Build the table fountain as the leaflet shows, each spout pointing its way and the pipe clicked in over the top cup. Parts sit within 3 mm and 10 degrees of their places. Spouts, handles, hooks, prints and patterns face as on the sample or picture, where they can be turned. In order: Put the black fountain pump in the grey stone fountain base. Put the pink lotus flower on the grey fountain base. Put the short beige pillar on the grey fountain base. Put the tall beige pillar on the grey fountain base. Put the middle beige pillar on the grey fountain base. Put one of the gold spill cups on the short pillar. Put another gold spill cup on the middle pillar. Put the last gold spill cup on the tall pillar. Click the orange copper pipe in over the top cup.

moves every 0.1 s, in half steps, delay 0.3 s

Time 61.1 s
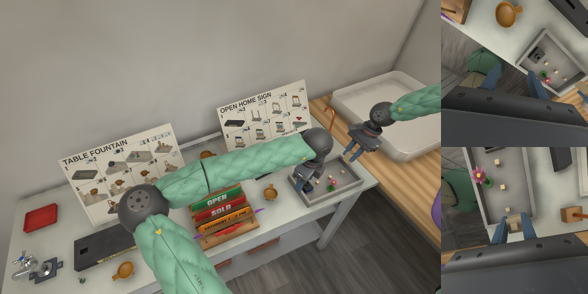C549 R613710406468594487463500593027e701569355 L556693368500600501568499574056e444631315

R496508495 L401490457498462501500e433494418
R499500496 L403488456498462501500
L401490455498460501500
L401490457500462500500
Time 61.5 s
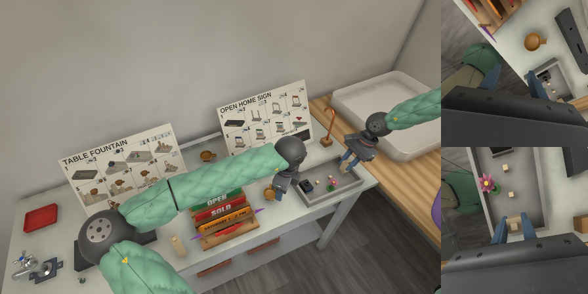C549 R609715401468594487463500593027e697568358 L535691360500600501545499589056e428630299

L399490457500462500500
L399490457500462500500e453504406
L399490457501460502500e456500403
L402490459501460502500e460504403
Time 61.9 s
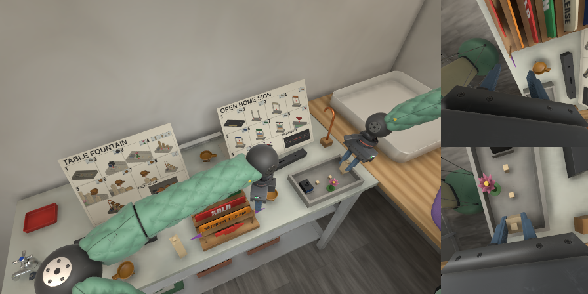C549 R609715401467594487463500593027e696568359 L515690351500600500519500598056e414630279

L401490457498462501500e465510404
L399490455498462501500e468512403
L401490457500462500500e473514404
L399492457500460500500e477516404
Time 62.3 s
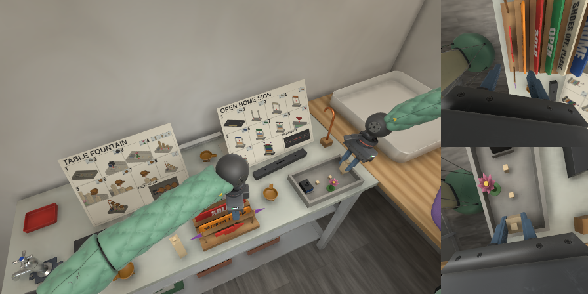C549 R609715401467594487463500593027e696568359 L494688343500600501490499599056e404630258

L399494457500460500500e482516407
L399496457500462500500e485520408
L401500457500468500500e490518413
L404506458500474500500
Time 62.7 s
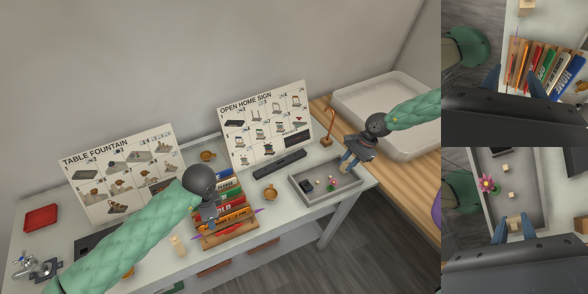C549 R609715401467594487463500593027e696569359 L476687336500600500467500594056e398632236

L423514467501486502500
L440518474501494502500
L466520483
L483516491
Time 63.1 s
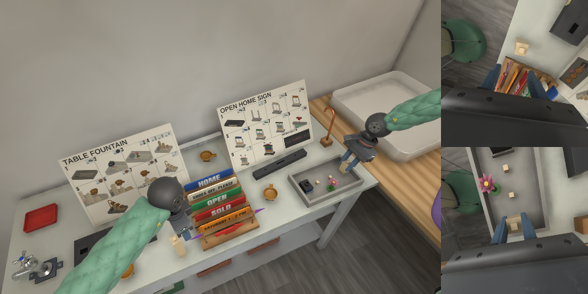C549 R609715401468594487463500593027e697569359 L453688327501600500444500583056e396636216

L497508497
hold
hold
hold
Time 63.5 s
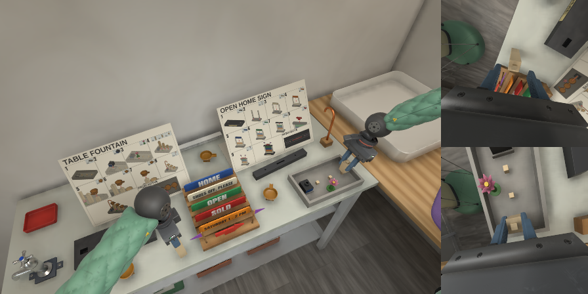C549 R609715401468594487463500593027e696569359 L447692324500600500443500582056e395640208

hold
hold
L502498499
L502498501
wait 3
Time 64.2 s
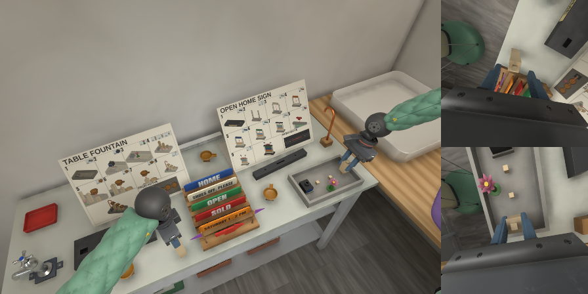C549 R609715401468594487463500593027e696569359 L447692324500600500443500582056e395640208

R502502499 L501510498
R502506499 L501524498
R502512499 L502542499
R499514498 L502552499e498514513
R499516498e491518526 L502544499
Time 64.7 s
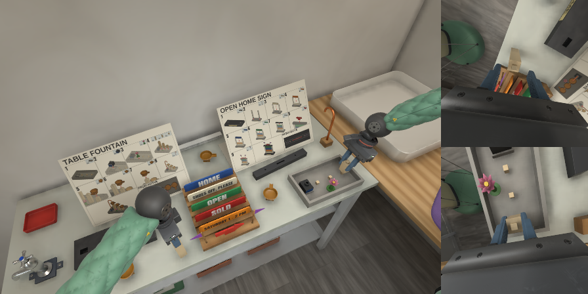C549 R609715401468594487463500593027e696569359 L447693324500600501443500582056e395640209

R501516498 L502528499500500500460
R503518497 L501514498500500500460
R501510498 L502500499500500500460
R501506498 L501498498500500500464
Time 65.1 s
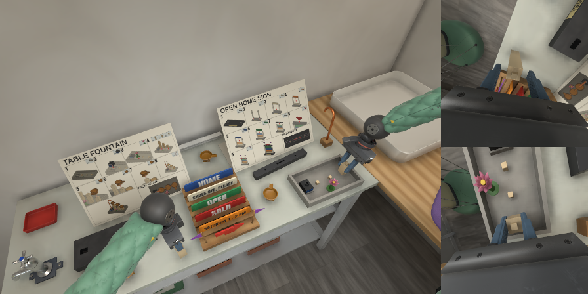C549 R609718401468594487463500593027e695570362 L447702325500600500443500582056e395642209

hold
hold
hold
hold
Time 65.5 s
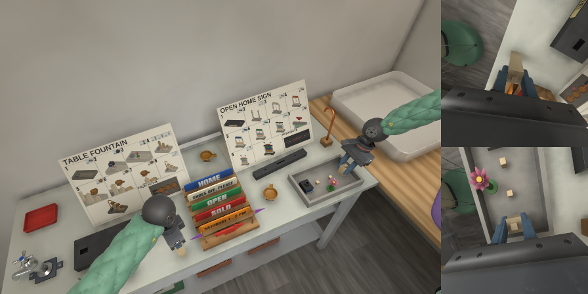C549 R609721401468594488463500593027e695572363 L447704325500600500443500582028e395644210

R501500498500500500515 L502486499
L501468498
L499436498e502474508
L501406498
L502384499500502500500
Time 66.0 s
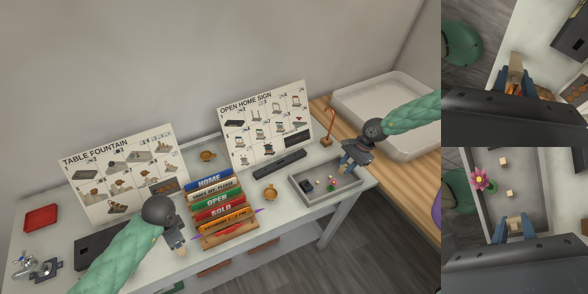C549 R609721401468594487463500593027e695572363 L447703325500600500443500582027e395644210

R502494499 L504382499500504500500
R502484499 L509380503500504500500e505458524
R502472499 L519380509500504500500e508448533
R501454498 L536386516501504502500
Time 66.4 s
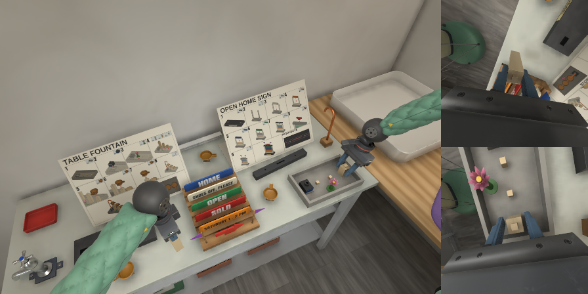C549 R609722401468594487463500593042e695572364 L447687324500600500444500583027e395638209

R504444499 L553400524501504502500
R512440505 L575418534500506500500
R526446515500502500500 L590444542e516456593
R538442536500508500500 L602470548500504500500e521458602
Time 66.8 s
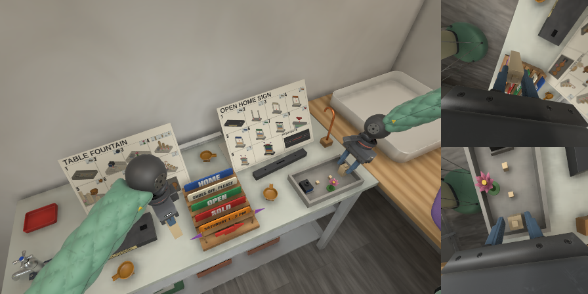C549 R609717401468594487463500593042e696570360 L451664326500600500446500584027e397628214

R545440559500514500500 L607490551500504500500e524466606
R540450584500518500500 L607510551500506500500e527478609
R528462600500522500514 L607516551e529484610
R516474608500522500500 L601522549502504499500e534486605
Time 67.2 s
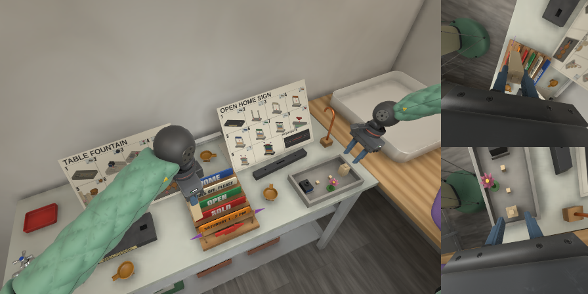C549 R614704406467594489466500594042e702566352 L470652336500600500449500586027e400618231

R509476612500522500500 L602524548501504498500e539488607
R500478611500524500500 L604522546500506500500e544490610
R494476611502524499500 L604520546500506500500e548494611
R486476607502522499500 L601520545e553496607
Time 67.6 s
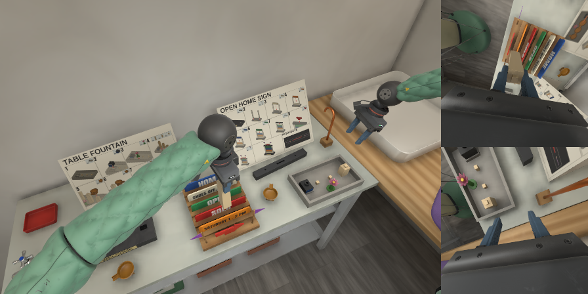C549 R620697427466594493481500598056e704568352 L492656347500600500452500588027e407614252

R480476606502522499500e445526561 L602522546501504498500e557498604
R472476607502524499500e455542566 L604522548502504499500
R467478604502524499500e451544565 L602522546502504499500
R457478601502522501500e445546567 L602520546502504499500
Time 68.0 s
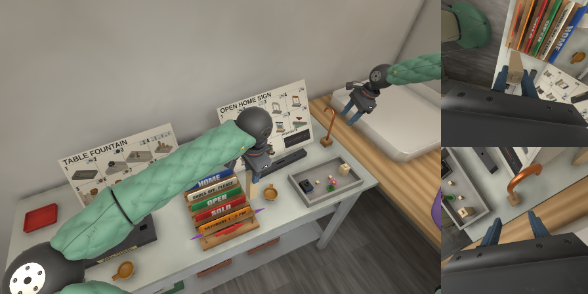C549 R619693451466594498497501600056e697570360 L514661357500600499455500589027e416611273

R449476601502522501500e440550570 L604520548500506500500
R442476597500524500500e442558570 L602520548500506500500
R438480592500524500500e440564570 L602522546
R430494586502524499500e427566570 L602526546502504499500
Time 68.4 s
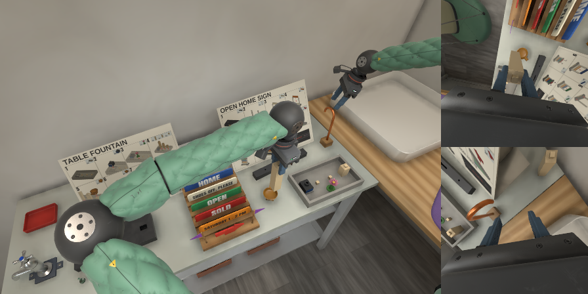C549 R611689473466594504513500599056e688576371 L536666368500600500458500591027e430609293

R427510576502522499500 L600528547502504499500
R427532562502520501500 L599534545501504498500
R427546549502516501500e411564558 L597542544501504498500
R441552533502510499500e439576554 L585554539
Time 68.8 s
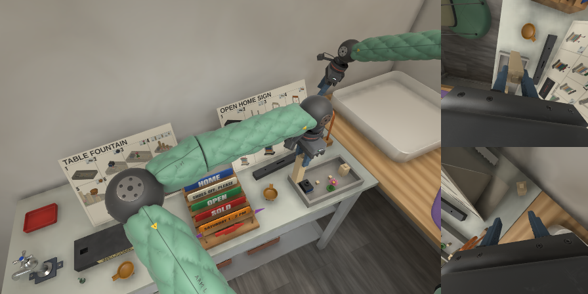C549 R599687492468594509529501596056e677585382 L557672378500600500461500592027e447610311

R454548522 L578562535
R472532511 L553562524
R482516501 L533560511
R490504495 L511544503
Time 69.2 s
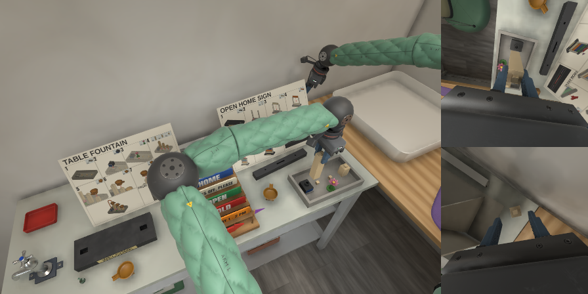C549 R585697503469594512538501592056e663594392 L576682387501600500463501593027e464615325

R494496495 L502528499
L498510499
hold
hold
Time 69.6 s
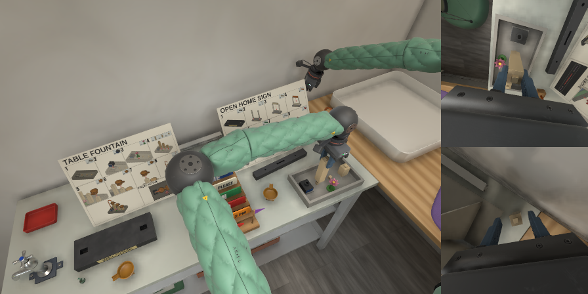C549 R582702504469594513538500592056e659598394 L583693390501600500463500593027e471622331

hold
hold
hold
R498494494
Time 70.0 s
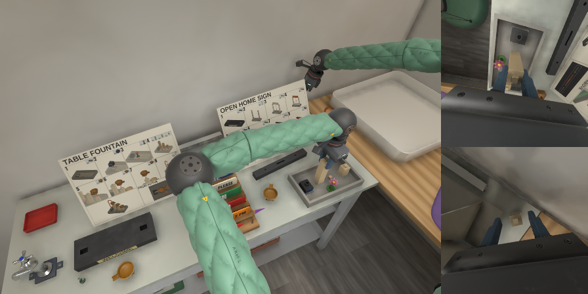C549 R582702504469594513538500592056e659598394 L582695391501600500463500593027e472623331

R496492495 L498494494
hold
hold
R499496496
hold
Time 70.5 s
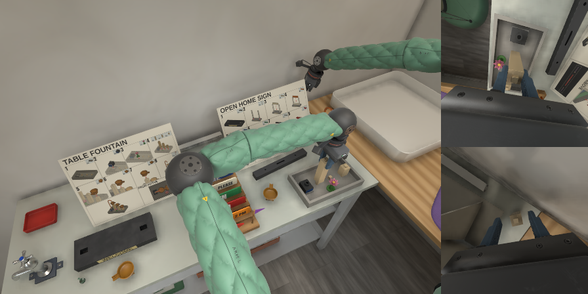C549 R582701504469594513538500592056e659598394 L582695390501600500463500593027e471623331

R499500496 L497498497
R501512496 L498502499
R501526496500498500500 L498508499
R499544496500496500500 L499512498
R499550498 L499514498
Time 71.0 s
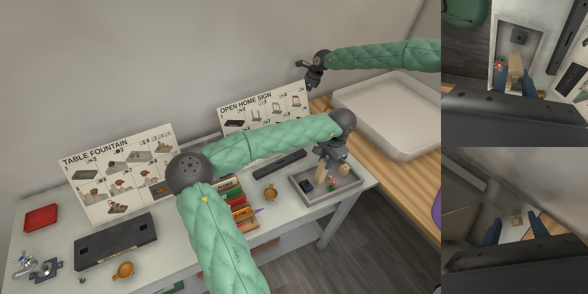C549 R582702504469594513538500592056e659598394 L582695390501600500463500593027e471623331

R499540498 L499516496
R499520496500500500460 L499516496
R499506496500500500460 L499514496
R499498496502500499460 L499508496
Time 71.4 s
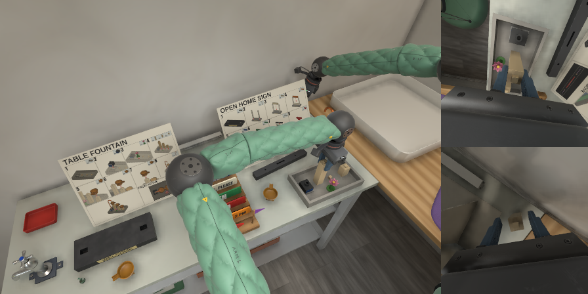C549 R582711504468594512537500593056e658602396 L582698391501600500463500593027e471624331

R501496496502500499460
R499494496500500500490
R499496498500500500490
R499496498500500500490
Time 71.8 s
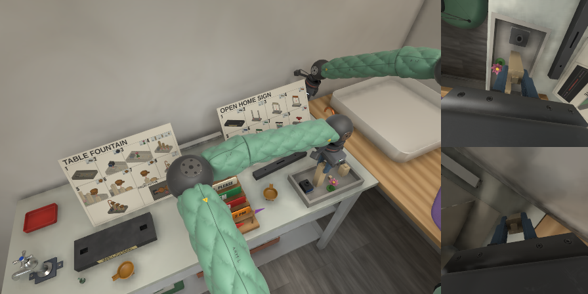C549 R582714504468594512537500593028e657604397 L582702390501600500463500593027e471626332

hold
hold
hold
hold
hold
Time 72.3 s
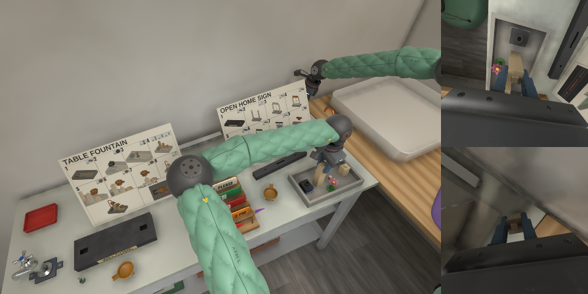C549 R582714504468594512537500593028e657604397 L582702390501600500463500593027e471626332

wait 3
R501484498 L499498496501502502515
R505470494e498516507
R512444492500496500500
R523422487500490500500
R528408481500478500500
R528406481500468500500 L501494498
R528408481500460500500 L499484498
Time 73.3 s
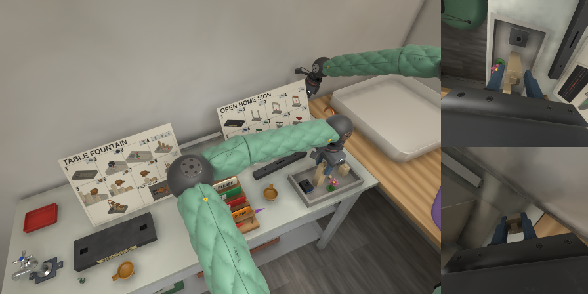C549 R583709504468594512536500593028e660602396 L582702391500600500464500593042e471626332

R525412478500458500500e521514500 L499470498
R523416472500460500500 L498450499
R521418466500460500500 L496436495e503476495
R519420459500460500500 L476436484e485474486
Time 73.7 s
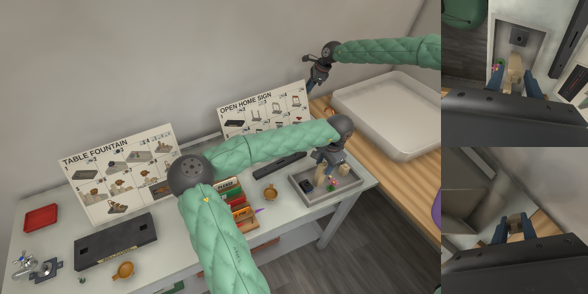C549 R589691500466594505516500599028e668597392 L582701390500600500464500593042e471626332

R516426449500460500500 L450450473
R511432438500460500500 L419470462500502500500
R504440430500460500500 L401482455500506500540
R500450423500460500500 L393492451500508500500
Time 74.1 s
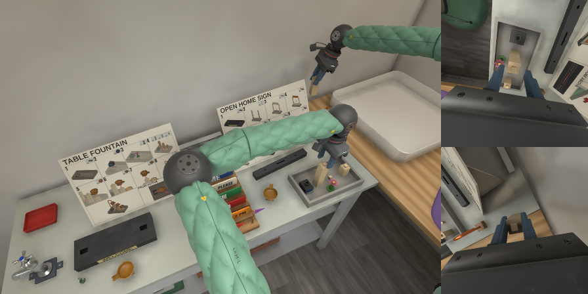C549 R593675494466594495487500599028e675594388 L580690390500600500464500593042e470619329

R496462418500460500500e517500493 L394498448498510501500
R493474414500460500500e515504495 L397504450498510501500
R490484413500460500500e512506498 L395506450500510500500e418516431
R486490412500460500500e506506500 L395506450500510500500e420516430
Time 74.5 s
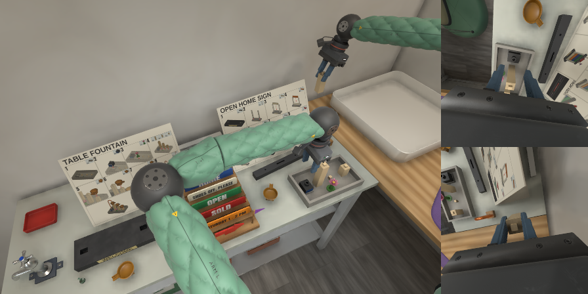C549 R595663481468594486459500591028e682590383 L562686381500600501467499594051e452618318

R483498411498460499500e503506503 L393504449498508501500e423520425
R483502411500460500500e501506504 L393506449498508501500e426524422
R484506413500460500500e499506504 L393506449500510500500e431524417
R488512412500460500500e499510504 L393508449500510500500e433524416
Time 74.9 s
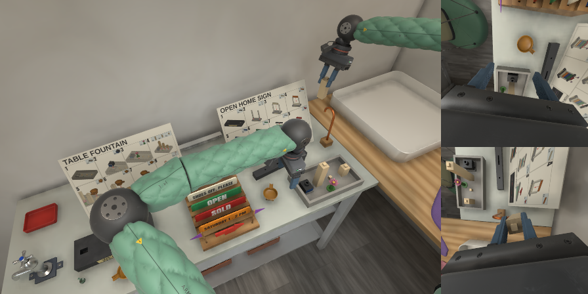C549 R593660464474594478435499576028e689589379 L540687372500600501474500597082e434620303

R488516414498460501500e498510507 L394506448500510500500e438524412
R493520416500460500500e498512509 L395506450501510502500e444526411
R495526416500458500500 L393506449501510502500e446526406
R498530417500458500500 L393508449498510501500e449526402
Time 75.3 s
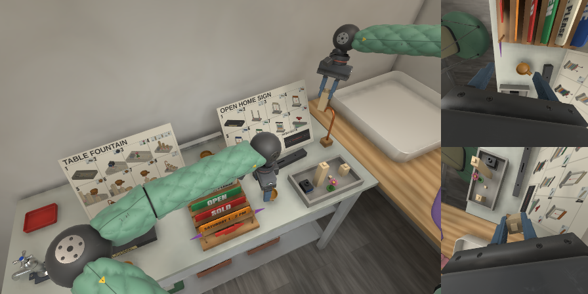C549 R589662446481594472416500554028e693589377 L518689362501600500480500598082e419623284

R501536422500460500500 L393506449498510501500e456526403
R505542425500460500500 L391508450500510500500e462528401
R508544429500460500500 L395506450500510500500e466526402
R511550432499460498500 L393506449500510500500e472524402
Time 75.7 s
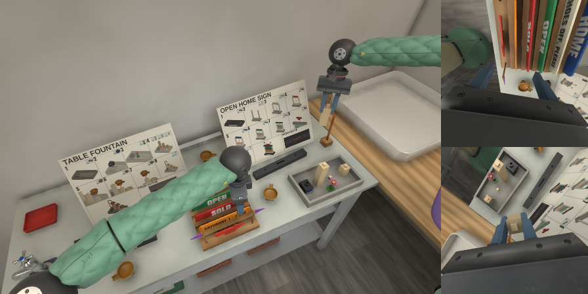C549 R588668430490594468404499528028e697591376 L497691352500600500487500599082e407627263

R514552435499460498500 L394506448501510502500
R515556439500460500500 L393506449501510502500
R517560440500460500500 L393508451498508501500
R522566441500464500500e494526516 L395506450498508501500e490522413
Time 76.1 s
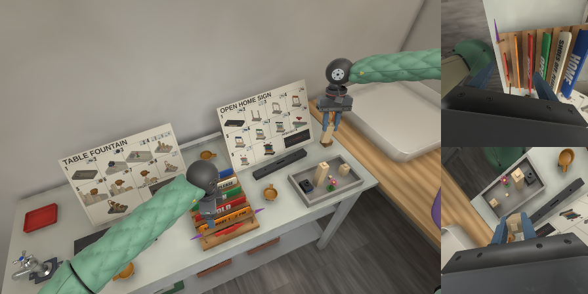C549 R589676417498594466400499503028e699594376 L477692343501600500494500600082e399632240

R524572442500470500500e499530517 L395506450500510500500e495518416
R524568447498482501500e500530515 L395506450501510502500e498520417
R520554456500490500500e498522513 L395506450501510502500e502522424
R514538469 L393508451501510502500e503520426
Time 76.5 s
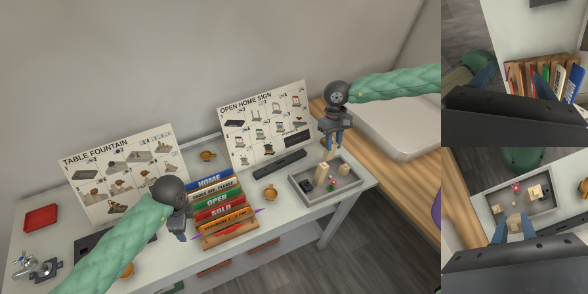C549 R593691403510594468404500472028e701598378 L452695332501600500501500600082e396637219

R507520481500500500500 L395512450500510500500
R503508491 L395520450500510500500
L398530452498510501500
L408542457
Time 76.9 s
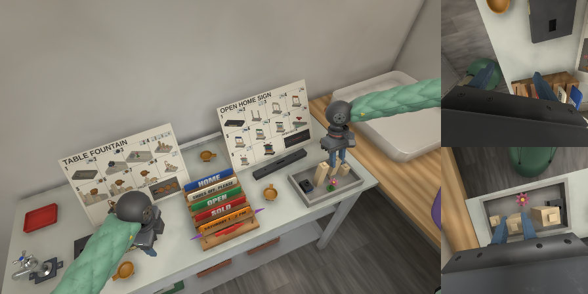C549 R597703394513594469407500463028e703603379 L431696322500600500509500600082e396641200

L419554462501504502500
L443560471501504502500e503516482
L468556483e500510500
L485542492e498506507
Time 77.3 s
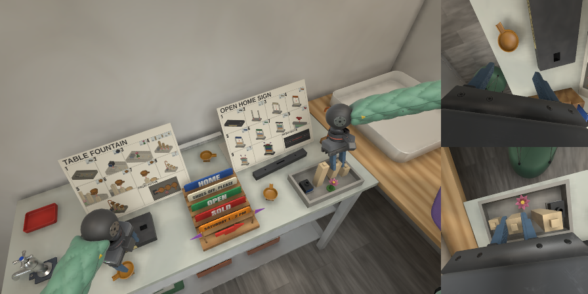C549 R597705393512594468407500463028e703604379 L410703313501600500515500599082e397646187

L494526495e498504513
L502510499
hold
hold
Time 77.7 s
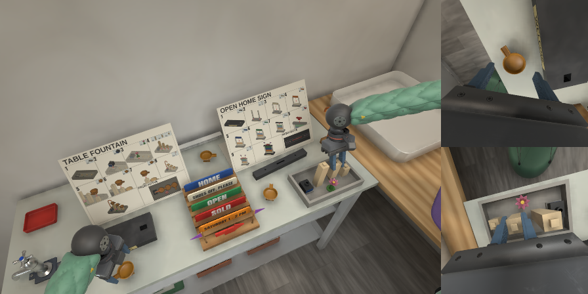C549 R597705393512594468407500463028e703603379 L401715309500600500517500599082e398649183

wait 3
R504500501 L504496501
L507496502
R504500501
hold
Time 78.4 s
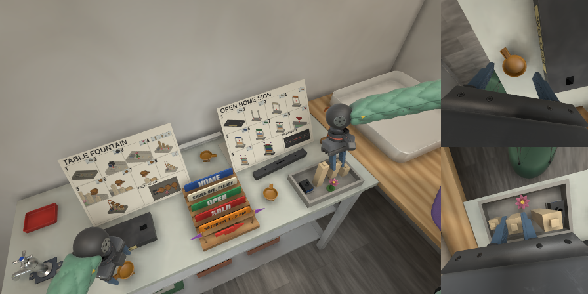C549 R597705393512594468407500463028e703603379 L400717309500600500517500599082e398649183

hold
hold
R504500499 L501506498
R504506501 L501518498
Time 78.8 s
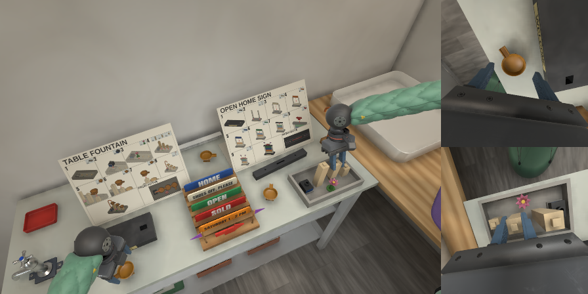C549 R597705393512594468407500463028e703604379 L401716309500600500517500599082e398649183

R502510501 L501534498
R502514499 L502542499
R501516498 L502536499
R503518497 L504524499500500500460
R502516499 L504508499500500500460
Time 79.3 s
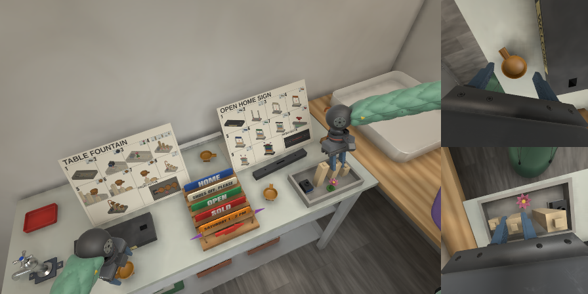C549 R598706394512594468407500463028e703604379 L401720309500600500516500599082e398650183

R502512499 L502502499500500500460
R502506499 L502498499500500500460
L502498499500500500490
L502498499500500500490
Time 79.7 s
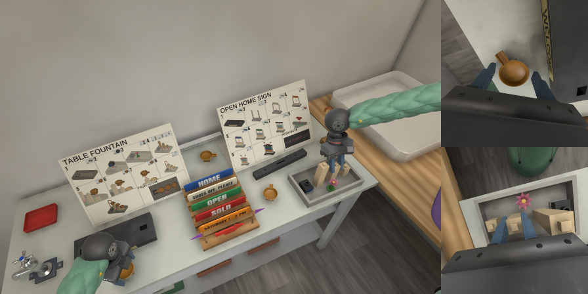C549 R598710394512594468407500463028e702605380 L401726309500600500516500599076e398651184

L502498499500500500490
hold
hold
hold
